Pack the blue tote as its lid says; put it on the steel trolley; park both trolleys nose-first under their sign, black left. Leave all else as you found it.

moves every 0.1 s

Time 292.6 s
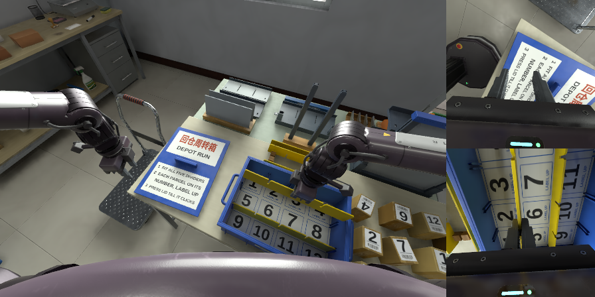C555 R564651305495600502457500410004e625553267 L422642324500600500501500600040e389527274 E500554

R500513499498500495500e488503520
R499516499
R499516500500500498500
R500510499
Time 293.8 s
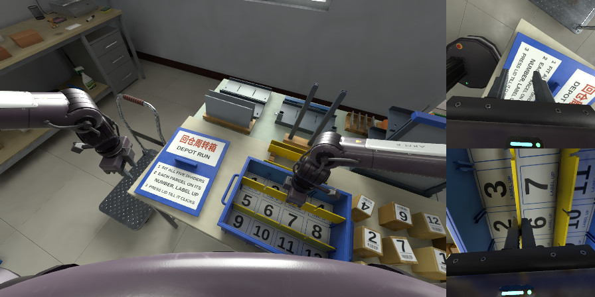C555 R563664305499600500457499410004e620557275 L422642324500600500501500600040e389527274 E500554

R500530498
R500526499
R500518499
R500512499e494502507
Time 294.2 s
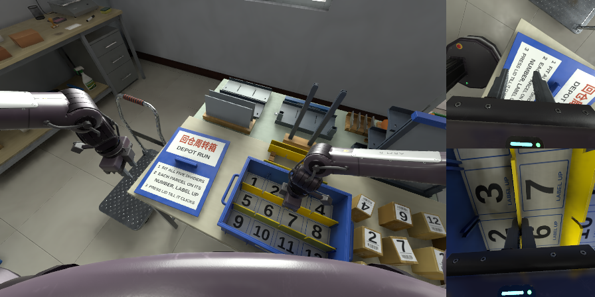C555 R563675305499600499457499410004e618562277 L422642324500600500501500600040e389527274 E500554

R500508499e495501506
hold
R500503499
hold
hold
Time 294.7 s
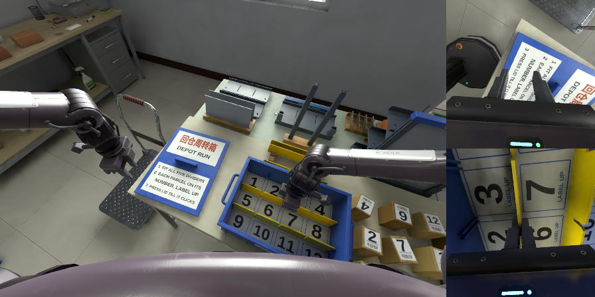C555 R563676306500600500457500410004e617562279 L422642324500600500501500600040e389527275 E500554

R500503499500500500512
hold
hold
hold
hold
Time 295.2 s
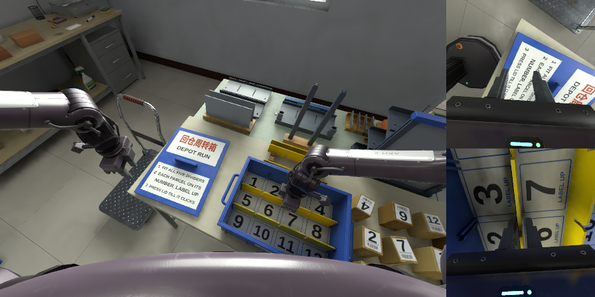C555 R563677305500600499457500410016e617563279 L422642324500600500501500600040e389527274 E500554

hold
R500492498
R500481498
R500467499
